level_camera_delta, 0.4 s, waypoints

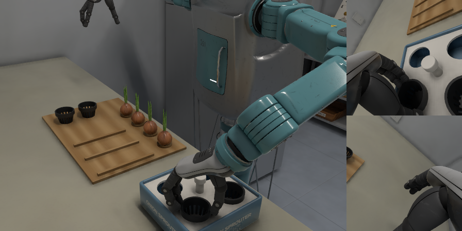R -260 231 1226, 0 100 0, -91 0 -42, 96, tips 15 -12 123, 21 106 124, 4 106 125. L 46 422 477, 0 100 0, 95 0 -30, 54, tips 15 -12 124, 21 -81 126, 4 -80 125. Base. Camera 1345, 0 44 90, 100 -1 0

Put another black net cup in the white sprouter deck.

L501501500500500500505t500503500i500497500m500497500 B500500500
